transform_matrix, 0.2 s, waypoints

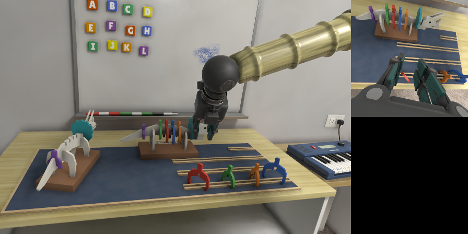R 744 -148 202, 48 -26 -84, -49 -87 -1, 32. Base. Camera 186 316 485, 79 -51 -33, -52 -85 8
matrix: 0.728 -0.490 0.479 0.744 -0.412 -0.872 -0.265 -0.148 0.548 -0.005 -0.837 0.202; gripper: 0.032
base: 0.000 0.000 0.000

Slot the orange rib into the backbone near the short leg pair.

matrix: 0.722 -0.483 0.495 0.718 -0.396 -0.876 -0.275 -0.197 0.567 0.003 -0.824 0.199
